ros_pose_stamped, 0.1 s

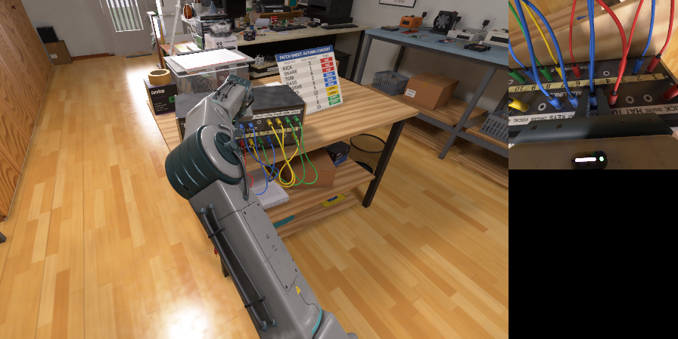R 782 65 872, 55 4 -83, -7 100 1, 13. Base. Head -11 39. Camera 7 134 1315, 76 -15 -63, -19 -98 0
pose: {position: {x: 0.7819, y: 0.0650, z: 0.8722}, orientation: {x: -0.033, y: 0.957, z: 0.014, w: 0.287}}
gripper: {position: 0.0125}
base: {forward: 0.0000, left: 0.0000, turn_left: 0.000}
head: {pan: -0.190, tilt: 0.680}

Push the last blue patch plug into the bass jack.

pose: {position: {x: 0.7776, y: 0.0649, z: 0.8798}, orientation: {x: -0.033, y: 0.953, z: 0.015, w: 0.300}}
gripper: {position: 0.0225}
base: {forward: -0.0001, left: 0.0000, turn_left: 0.000}
